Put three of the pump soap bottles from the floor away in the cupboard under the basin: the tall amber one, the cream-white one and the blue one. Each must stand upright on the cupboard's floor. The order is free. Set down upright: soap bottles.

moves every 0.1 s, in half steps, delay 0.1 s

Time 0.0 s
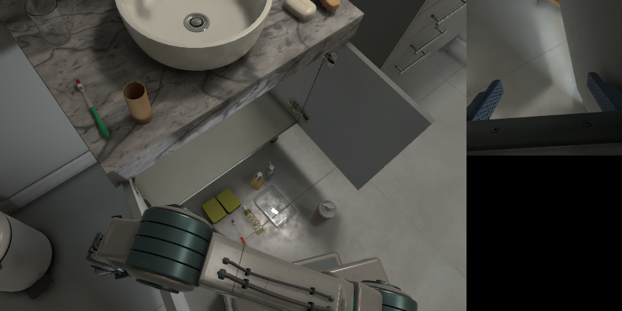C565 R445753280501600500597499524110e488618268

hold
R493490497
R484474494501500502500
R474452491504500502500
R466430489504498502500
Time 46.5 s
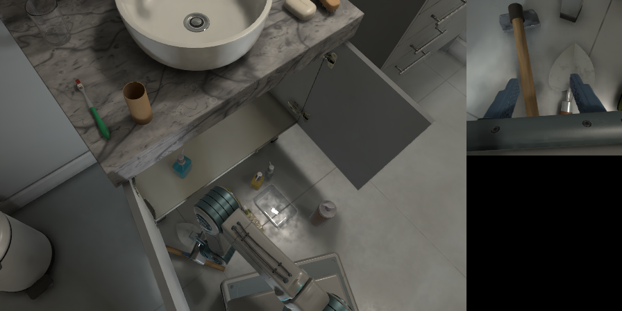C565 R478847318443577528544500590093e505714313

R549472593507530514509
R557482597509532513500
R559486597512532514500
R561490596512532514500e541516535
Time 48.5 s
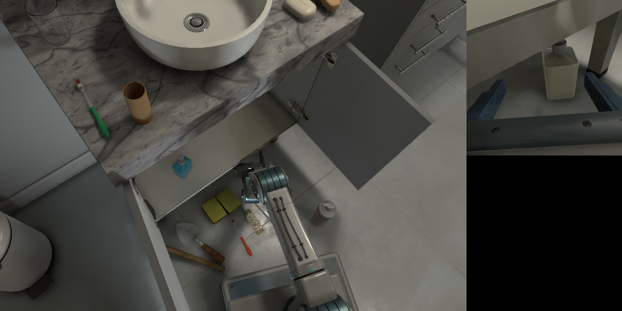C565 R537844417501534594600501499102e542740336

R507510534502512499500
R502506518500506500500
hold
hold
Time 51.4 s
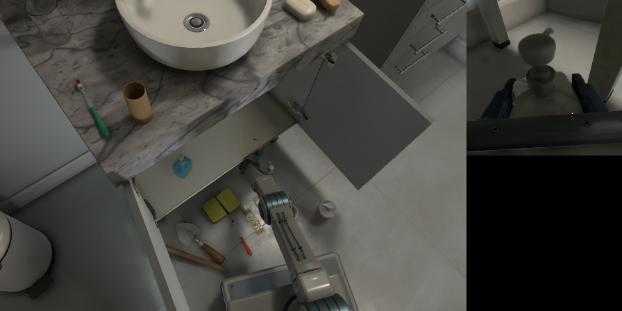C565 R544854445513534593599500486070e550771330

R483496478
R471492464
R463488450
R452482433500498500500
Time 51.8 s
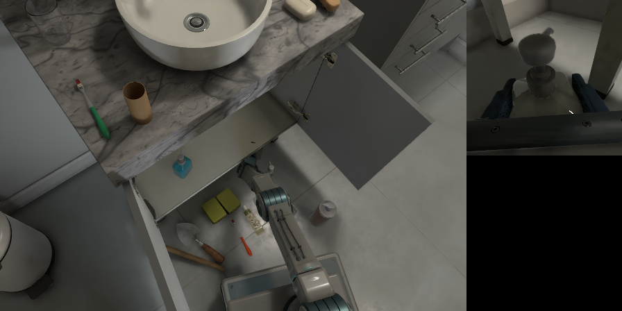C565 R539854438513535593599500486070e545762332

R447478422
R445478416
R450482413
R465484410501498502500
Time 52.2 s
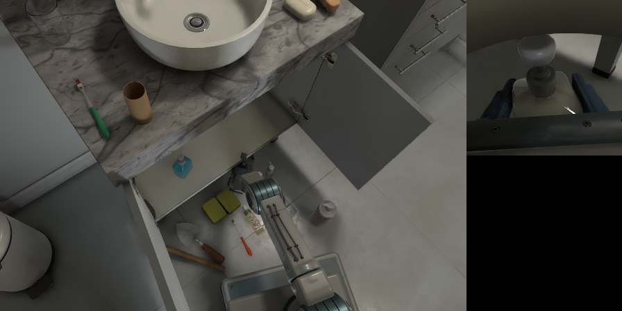C565 R528850421512535593599500487070e535748333

R481484409503496501500
R501482410502494499500
R515478409500492500500
R519466419500490500500
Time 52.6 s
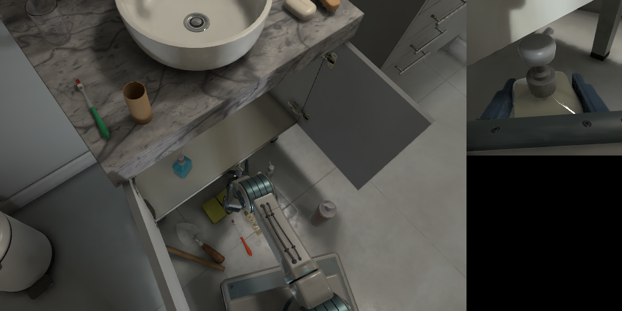C565 R525846401508534594600500491070e530738332

R515456429500488500500
R509438438502486499500
R504422442502486499500
R500408451500486500500
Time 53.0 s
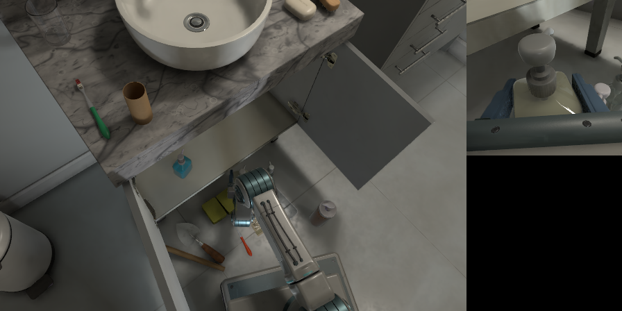C565 R528836386499535594600500501070e529725331

R498400462501484502500
R496394476503484501500
R491392487502484499500
R482392498500484500500
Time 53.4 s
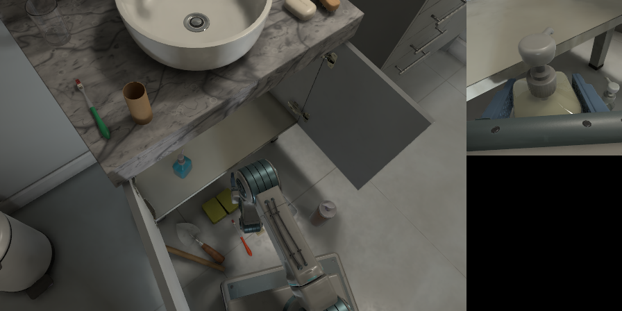C565 R527815378488534593599500512070e530703328

R475394510500484500500
R464406525502482499500
R453422537502482499500
R442444550500482500500
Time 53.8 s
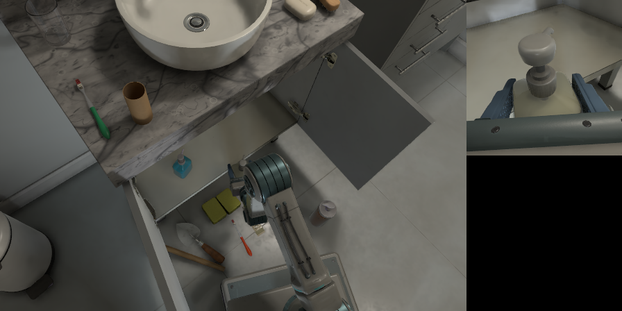C565 R521794382477535591597500525070e533684320

R432462564501482502500
R425482571500482500500
R423496572500482500500
R430504567500484500500
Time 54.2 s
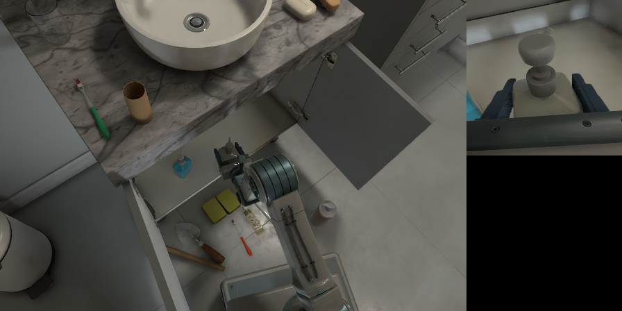C565 R503788397463534586592500539070e533684320

R440510558500486500500
R453510544500488500500
R469510529500492500500
R486504515
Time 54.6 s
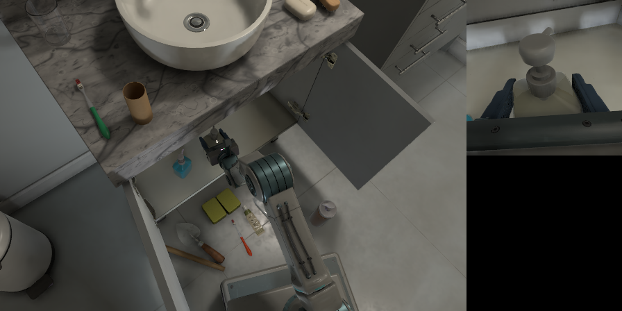C565 R493790407456534583588500547070e533690324

hold
R500498500
hold
R500500500
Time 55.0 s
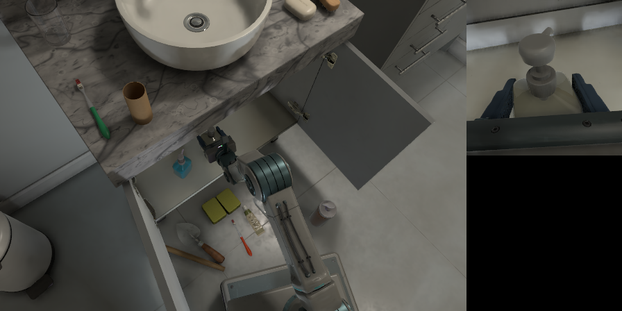C565 R492790408455534583588500547070e533691324

R500510500
R500520500
R500522500
R500518500
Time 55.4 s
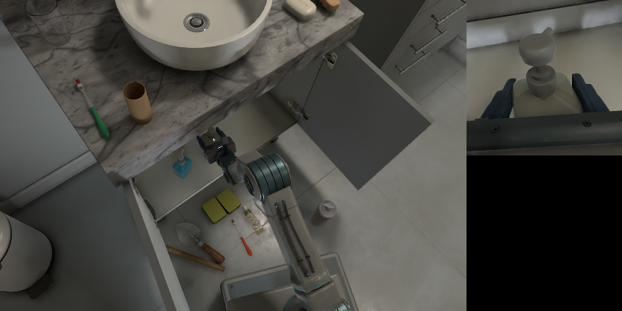C565 R492794408455534583588500547070e532694325

R502512499
R502510499500500500532
hold
hold
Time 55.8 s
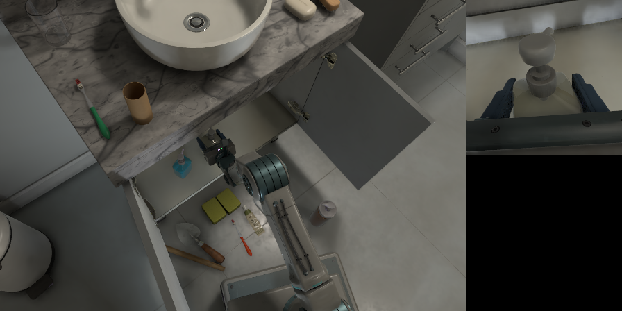C565 R492796408455534583588500547097e532696326

hold
hold
hold
R507502485500502500500
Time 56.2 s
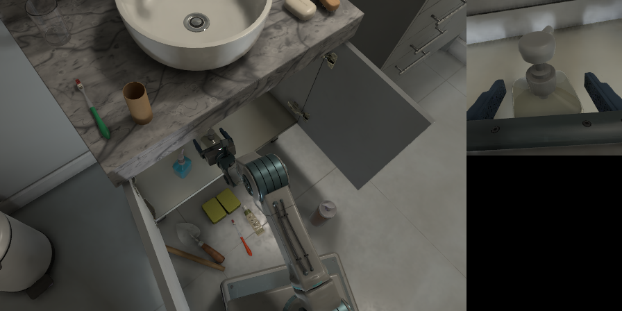C565 R492796408455534583588500547102e532696326

R517504469500506500500
R531508450497510499500
R544512436497514499500
R556514430500520500500
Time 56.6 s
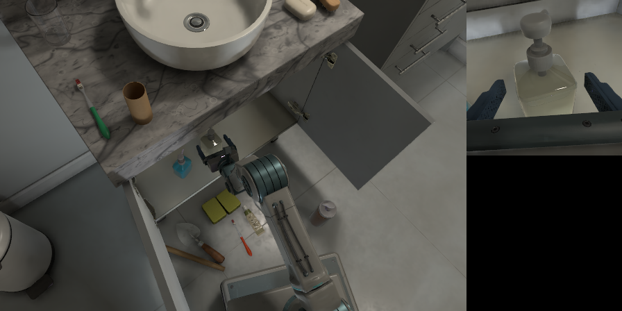C565 R499798398461535585591500541102e531693324

R566516430500524500506
R580518433499526498500
R592520439499530498500
R599520447498532501500
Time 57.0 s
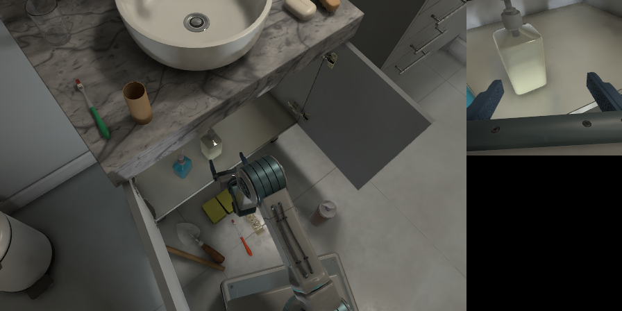C565 R515802384479536591597500523108e529693323

R604520453498534501500
R606522456500534500500
R606522456499534498500
R607522458497534499500
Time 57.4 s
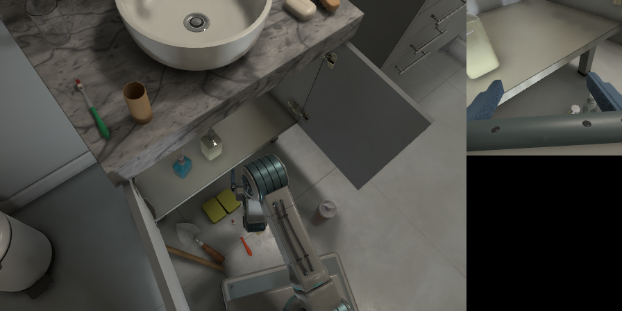C565 R538806374502537593600500498108e532697326

R607520461498534501500
R609522461500534500500
R608522460500534500500
R607522458498534501500
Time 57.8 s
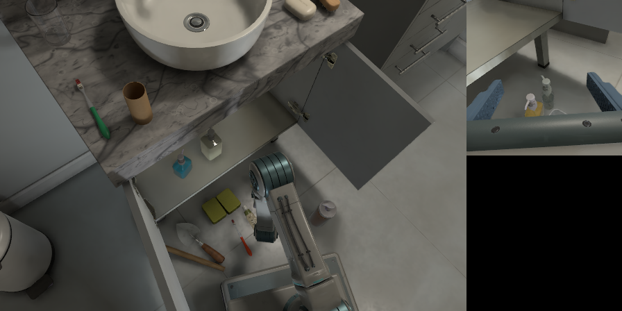C565 R561810365525537589596500473108e538703331

R607522458498534501500
R607524461498534501500e550532524
R607526461498534501500e555532523
R606528464500532500500e556536522
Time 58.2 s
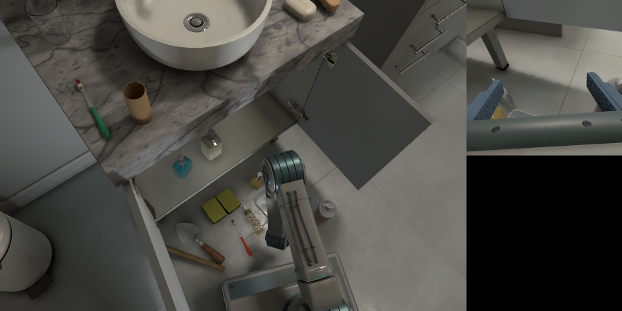C565 R585816356546539580587501450108e549709336

R603534466499530498500
R591536474499526498500
R575538482500522500500
R555534489500514500500
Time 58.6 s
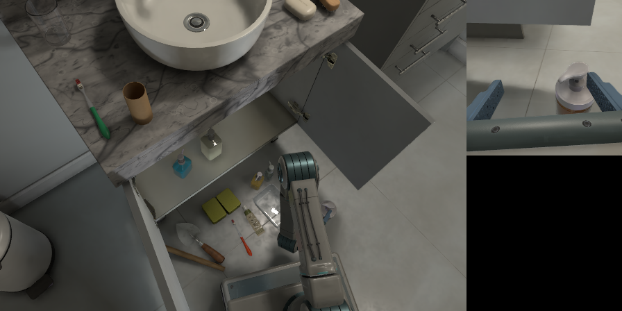C565 R604823350561538569575500434108e559718340

R535526495502508499500
R517514500
R504506499500502500500
R500500500
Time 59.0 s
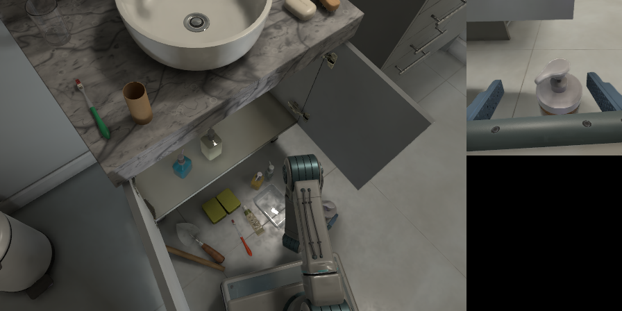C565 R609827350564538567573500431108e562723341

hold
hold
hold
R512512499500502500500
R526528502502504499500
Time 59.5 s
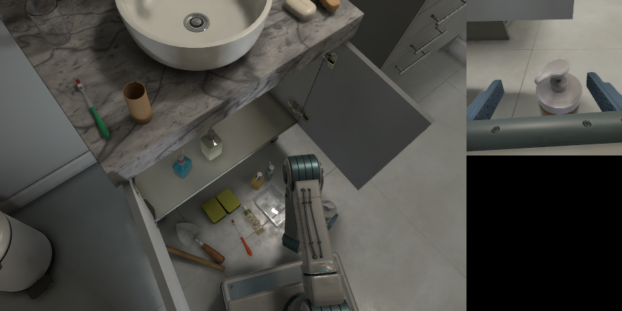C565 R610828350564538567572500431108e562723341

R535548505502506499500
R537560508502506499500
R531558510502504496500
R520550511
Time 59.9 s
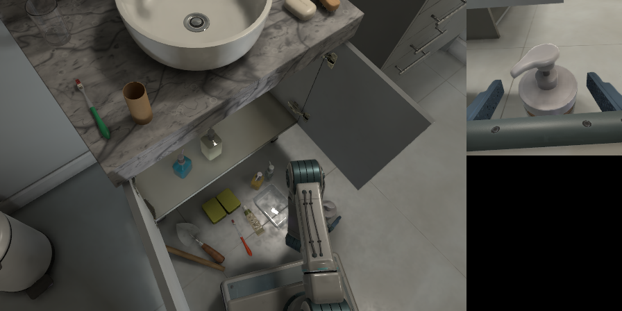C565 R617839351568535565569500428108e566736341

R511538509502500499500
R507526507
R504512502
R500504500500498500500
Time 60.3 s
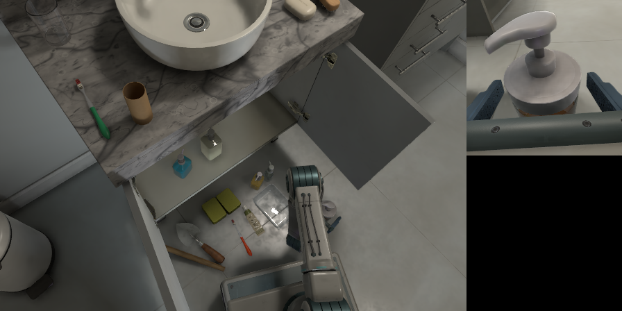C565 R619845353568534565569500428108e568742341

hold
R500500500500500500460
R500498500500500500460
R500498500500500500462
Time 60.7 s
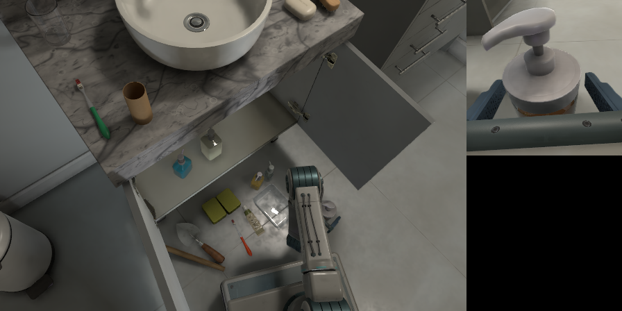C565 R619845353567534565570500428073e567742341

R500500500
hold
hold
R493492507500498500492e501488502
R486482515500494500500e499478503
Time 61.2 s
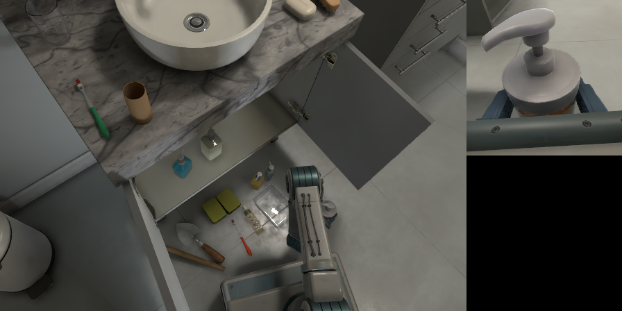C565 R619845353567535566570500429066e568741341

R478466525502490499500
R470456530500486500500
R459442543500482500492
R447432551500478500500
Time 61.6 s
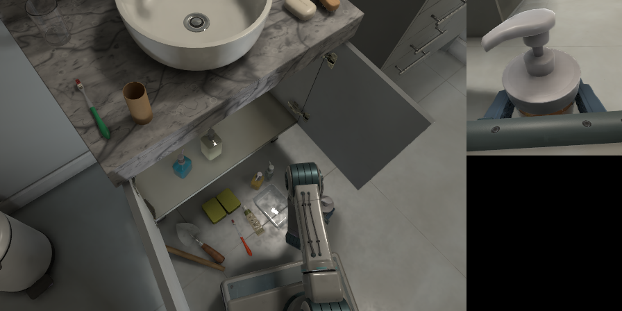C565 R613838358561535571576500435066e564732341

R438426555502476499500
R434426555502474499500
R432426556502474499500
R431426555500474500500
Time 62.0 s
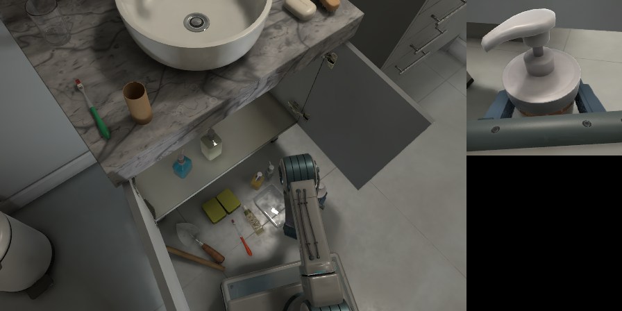C565 R600823370547535581586500450065e556715339

R428428554500474500500
R427428553502472499500
R425430554502472499500
R425430554500474500500
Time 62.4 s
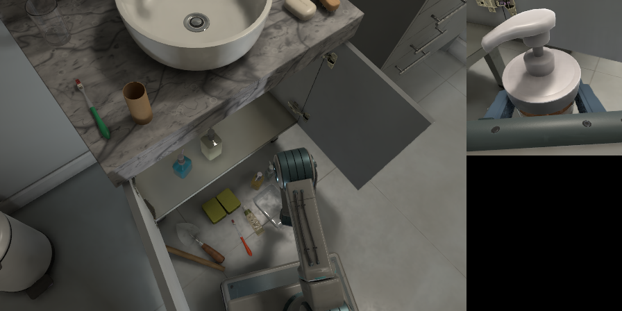C565 R584808382530534589595500468065e550699334

R425430554500474500500
R424432552502472499500
R422434553502472499500
R421436554500472500500
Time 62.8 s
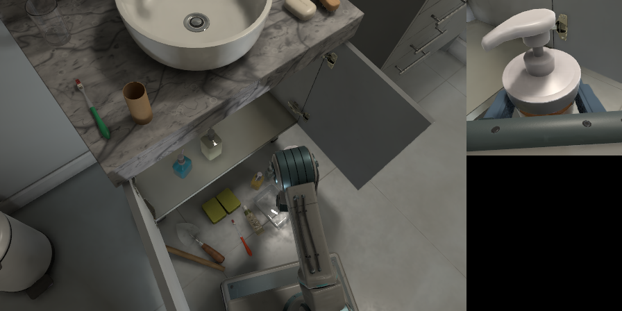C565 R568794394512534593599500488065e548685327

R418442557500472500500
R416450558500472500500
R413460560500472500500
R412470563501472502500
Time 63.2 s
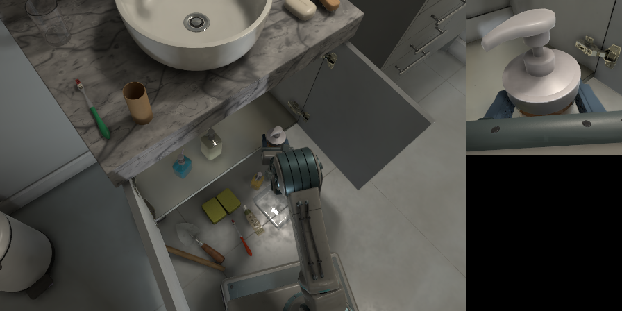C565 R550782406492535593600500509065e547679322

R412486565500470500500
R413496564500472500500
R420502557502476499500
R433506548500478500500
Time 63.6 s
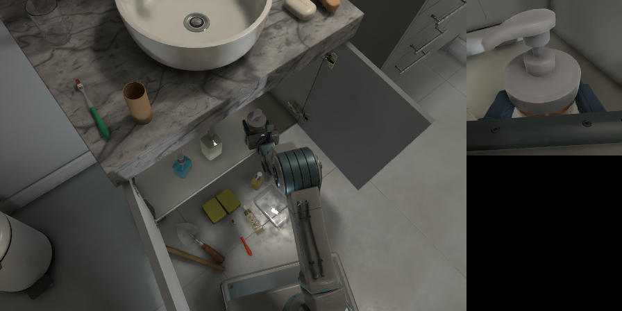C565 R531780420473534590596500529065e547683325

R450508537500484500500
R468506524500490500500
R481504511
hold
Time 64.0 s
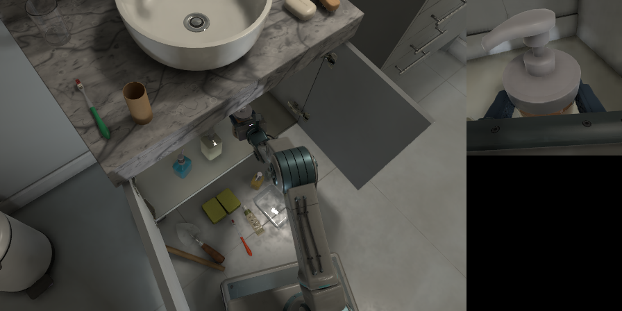C565 R521782428463535586592500539065e547688328

hold
hold
R502508499
R502520499
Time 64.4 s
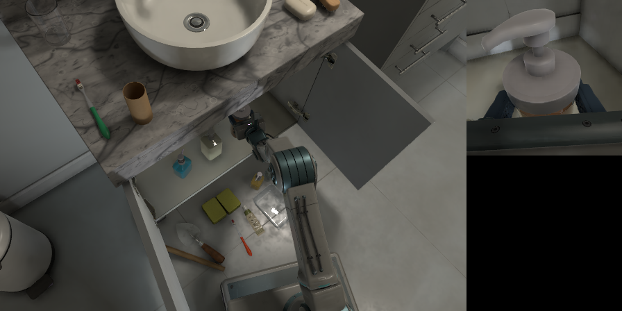C565 R521782428463535586592500539065e547689328

R500524500
R500520500
R500512500500498500500
R500508500500498500540
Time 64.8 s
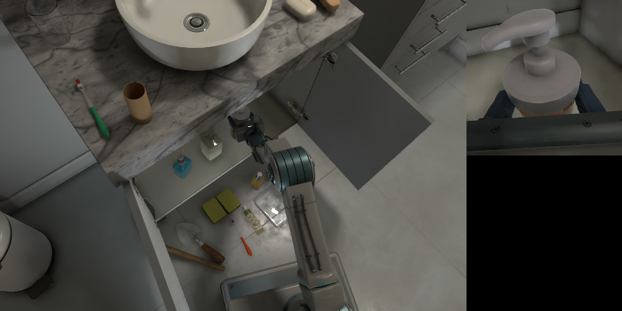C565 R521787428463535586592500539065e547692330

R500502500500500500540
R502500499500500500539
R502502499
hold
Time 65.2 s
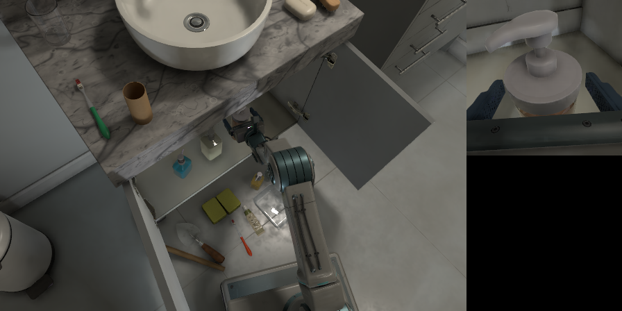C565 R521787428462534586592500540109e547693330

hold
hold
hold
hold
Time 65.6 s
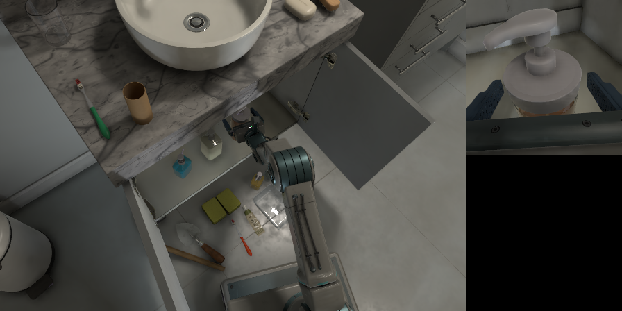C565 R521788428462534586592500540109e547693330

R505494487
R512486472
R518474456
R525468444
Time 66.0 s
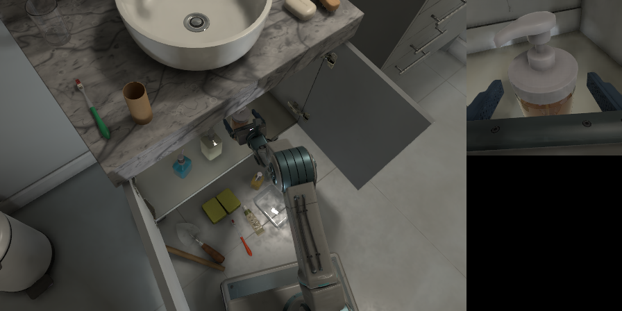C565 R523785422463534586592500540109e548688328

R530462434
R532460427
R530458431
R526462439
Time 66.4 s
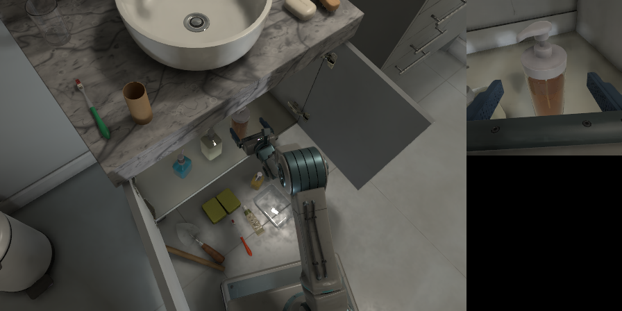C565 R530776407463534586592500540109e551675321

R520472452
R513482467
R508492483
hold
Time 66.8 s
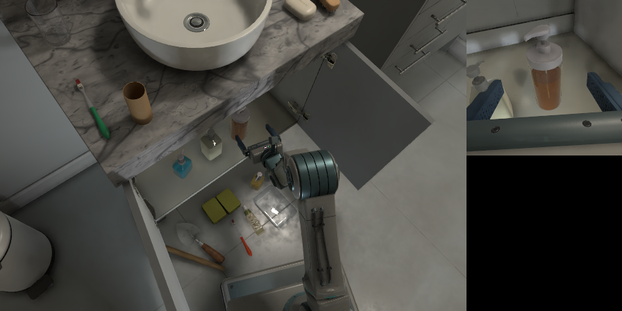C565 R533772400462534586592500540109e553669317

hold
hold
hold
hold
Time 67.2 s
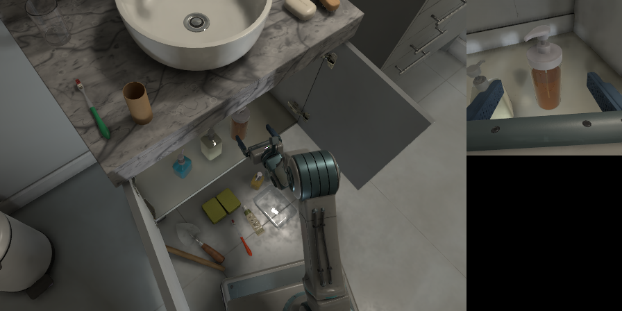C565 R533772400462534586592500540109e553669317

hold
hold
hold
hold
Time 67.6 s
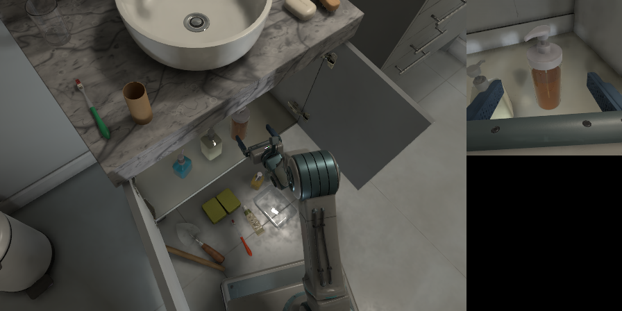C565 R533772400462534586592500540109e553669317

done
